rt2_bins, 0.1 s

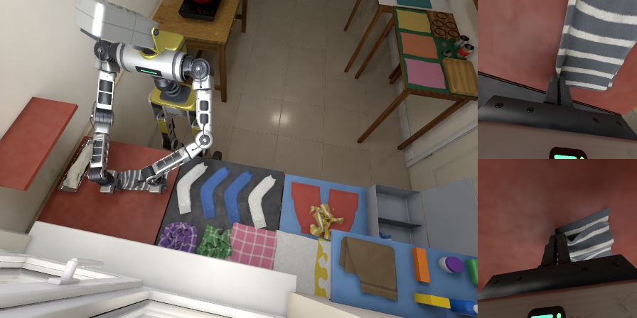R 544 -133 802, -4 -2 -100, -98 -21 4, 4. L 487 92 801, -3 0 -100, -98 -22 3, 3. Base. Camera 781 557 1980, -43 -9 -90, -24 97 2

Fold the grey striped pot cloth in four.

0 128 128 128 128 127 128 241 128 128 128 128 127 128 255 128 128 128
